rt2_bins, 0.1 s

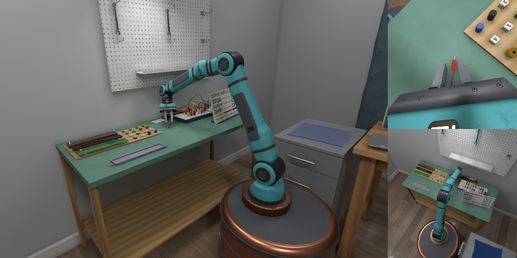R 726 136 796, -50 35 -79, 58 82 0, 27. Base. Camera -418 1000 1252, 68 -65 -34, -70 -72 -2

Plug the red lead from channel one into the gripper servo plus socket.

0 128 128 124 128 128 128 193 128 128 128
